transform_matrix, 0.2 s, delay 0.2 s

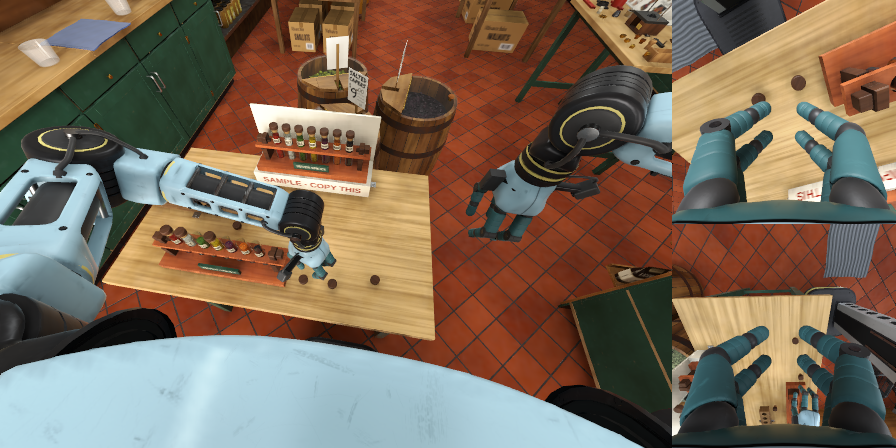R 384 -221 312, 0 0 -100, -100 2 0, 30, tips 19 -23 131, 19 23 131, -19 23 131, -19 -23 131. L 322 102 127, 0 1 -100, 41 91 1, 26, tips 19 21 131, 19 -21 131, -19 -21 131, -19 21 131. Base. Head 9 59. Camera 120 10 686, 50 8 -86, 16 -99 0
right matrix: -0.016 -1.000 0.001 0.384 -1.000 0.016 -0.002 -0.221 0.002 -0.001 -1.000 0.312; gripper: 0.030; thumb: 0.019 -0.023 0.131; index: 0.019 0.023 0.131; middle: -0.019 0.023 0.131; ring: -0.019 -0.023 0.131
left matrix: -0.914 0.406 -0.003 0.322 0.406 0.914 0.007 0.102 0.005 0.005 -1.000 0.127; gripper: 0.026; thumb: 0.019 0.021 0.131; index: 0.019 -0.021 0.131; middle: -0.019 -0.021 0.131; ring: -0.019 0.021 0.131
base: 0.000 0.000 0.000
head: 0.158 1.037

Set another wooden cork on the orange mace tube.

right matrix: -0.016 -1.000 0.001 0.384 -1.000 0.016 -0.001 -0.222 0.001 -0.001 -1.000 0.311; index: 0.019 0.024 0.131; middle: -0.019 0.022 0.130; ring: -0.019 -0.022 0.130
left matrix: -0.868 0.497 -0.003 0.313 0.497 0.868 0.000 0.050 0.003 -0.001 -1.000 0.073; middle: -0.019 -0.021 0.132
head: 0.160 1.037
